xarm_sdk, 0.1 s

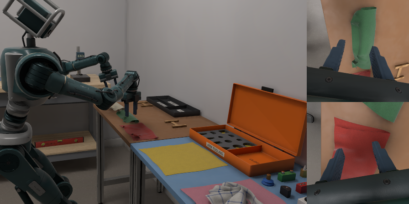R 528 55 77, 1 1 -100, 90 43 1, 51. L 492 305 163, 29 0 -96, 93 -24 29, 46. Base. Camera 0 -1504 526, 38 90 -23, 92 -38 3
right.set_servo_cartesian([527.6, 55.3, 76.8, 179.2, -0.4, 115.5])
right.set_gripper_position(394)
left.set_servo_cartesian([491.6, 304.6, 162.7, 163.4, -4.0, 76.4])
left.set_gripper_position(354)
base.move(0.0, 0.0, 0.0)

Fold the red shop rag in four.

right.set_servo_cartesian([528.0, 61.4, 72.8, 179.2, -0.4, 106.5])
left.set_servo_cartesian([492.2, 306.5, 162.7, 163.9, -3.5, 77.9])
